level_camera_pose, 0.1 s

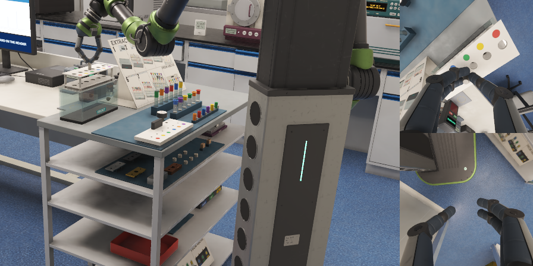R 410 722 1535, 0 100 0, -32 0 95, 39, tips 0 -29 145, 12 28 147, -12 28 147. L -385 357 1765, 1 100 5, -93 3 -37, 1, tips 0 12 145, 12 -2 144, -12 -11 147. Base. Camera 1435, 2 33 94, 100 -7 0
R603681634500600500468500595039t500500500i500500500m500500500 L404589691501600505407503463001t500500500i500500500m500500500 B500500500

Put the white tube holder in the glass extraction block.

R603681634500600500468500595040 L404596691501600505407503463000t500493498m500512494
